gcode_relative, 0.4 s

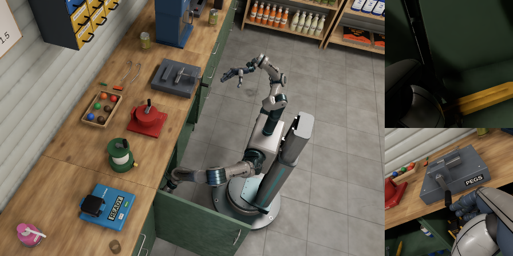R 350 -168 497, 11 88 -46, 97 -20 -15, 93, tips 15 -10 122, 21 103 119, 4 105 123, -13 105 119, -28 102 98. L 530 486 24, 52 9 -85, 18 -98 1, 1, tips 16 -31 122, 17 -62 122, 7 -33 70, -8 -29 64, -17 -31 56. Camera 135 1165 1804, 18 -57 -80, -92 -38 7

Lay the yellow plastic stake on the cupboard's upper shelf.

T2 G91 G1 X1.8 Y-0.5 Z-9.7 A0.0 B0.0 C-2.7 S0.0
